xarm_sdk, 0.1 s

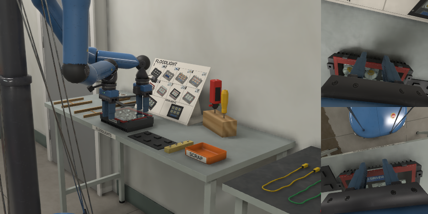R 278 -66 61, -5 0 -100, -1 100 0, 40. L 474 -65 61, 0 0 -100, 1 -100 0, 40. Base. Camera -627 -1550 557, 61 75 -26, 77 -63 0
right.set_servo_cartesian([278.3, -66.2, 61.5, 179.9, -2.7, -179.7])
right.set_gripper_position(359)
left.set_servo_cartesian([473.9, -64.7, 61.5, -179.8, 0.3, 0.3])
left.set_gripper_position(360)
base.move(0.0, 0.0, 0.0)

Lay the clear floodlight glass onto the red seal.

right.set_servo_cartesian([283.8, -64.9, 63.7, 179.8, -1.3, -179.7])
left.set_servo_cartesian([467.8, -64.1, 60.2, -179.6, 1.4, 0.3])
base.move(0.0, 0.2, 0.0)
